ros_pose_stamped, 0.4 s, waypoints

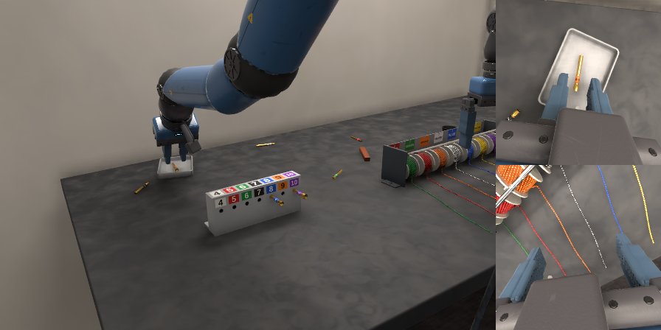R 492 -120 99, 0 0 -100, 0 -100 0, 94. L 669 541 45, 53 20 -82, 35 -94 0, 27. Base. Camera -264 362 350, 94 0 -34, -2 -100 -5
right_pose: {position: {x: 0.4918, y: -0.1199, z: 0.0995}, orientation: {x: 1.000, y: 0.000, z: -0.001, w: 0.000}}
right_gripper: {position: 0.0940}
left_pose: {position: {x: 0.6694, y: 0.5412, z: 0.0454}, orientation: {x: -0.939, y: -0.172, z: -0.293, w: 0.051}}
left_gripper: {position: 0.0275}
base: {forward: 0.0000, left: 0.0000, turn_left: 0.000}

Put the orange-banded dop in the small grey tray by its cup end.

right_pose: {position: {x: 0.4913, y: -0.1201, z: 0.0998}, orientation: {x: 1.000, y: 0.000, z: 0.000, w: 0.000}}
left_pose: {position: {x: 0.6464, y: 0.5322, z: 0.1022}, orientation: {x: -0.939, y: -0.172, z: -0.293, w: 0.051}}
left_gripper: {position: 0.0496}
base: {forward: 0.0001, left: 0.0001, turn_left: 0.000}
